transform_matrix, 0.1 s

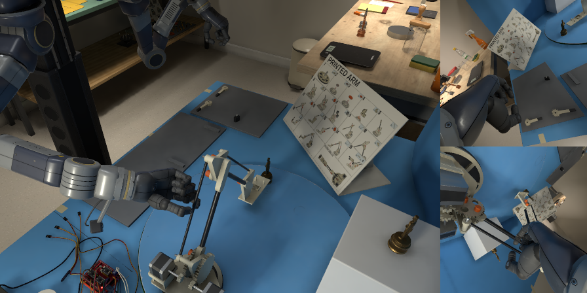R 606 -373 258, 100 -6 -7, 1 87 -50, 7, tips 18 31 106, 18 63 108, 7 43 74, -10 39 64, -22 39 59. L 322 387 252, 0 0 -100, -100 1 0, 7, tips 17 -31 106, 18 -63 108, 7 -44 74, -10 -41 66, -22 -39 60. Base. Camera 831 -776 816, -30 70 -65, 92 39 -1
right matrix: -0.093 0.014 0.996 0.606 -0.494 0.867 -0.058 -0.373 -0.864 -0.498 -0.074 0.258; gripper: 0.007; thumb: 0.018 0.031 0.106; index: 0.018 0.063 0.108; middle: 0.007 0.043 0.074; ring: -0.010 0.039 0.064; little: -0.022 0.039 0.059
left matrix: -0.007 -1.000 0.005 0.322 -1.000 0.007 0.002 0.387 -0.002 -0.005 -1.000 0.252; gripper: 0.007; thumb: 0.017 -0.031 0.106; index: 0.018 -0.063 0.108; middle: 0.007 -0.044 0.074; ring: -0.010 -0.041 0.066; little: -0.022 -0.039 0.060
base: 0.000 0.000 0.000

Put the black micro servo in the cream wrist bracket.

right matrix: -0.093 0.014 0.996 0.599 -0.494 0.867 -0.059 -0.372 -0.864 -0.498 -0.074 0.259; middle: 0.007 0.043 0.073; ring: -0.010 0.040 0.064
left matrix: -0.007 -1.000 0.005 0.322 -1.000 0.007 0.001 0.387 -0.002 -0.005 -1.000 0.252; index: 0.018 -0.064 0.108; little: -0.022 -0.040 0.059
